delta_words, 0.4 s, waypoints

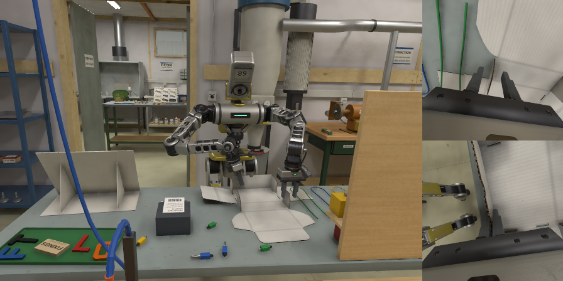R 161 513 1170, 34 94 5, 14 0 -99, 3. L 344 489 997, 0 100 6, -99 0 -15, 40. Base. Camera 550, 1 25 97, 100 -2 0

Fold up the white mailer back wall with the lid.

R right 1 up 1 near 1 tipaway 0 close 3 L down 20 near 2 tipaway 0 B500500500
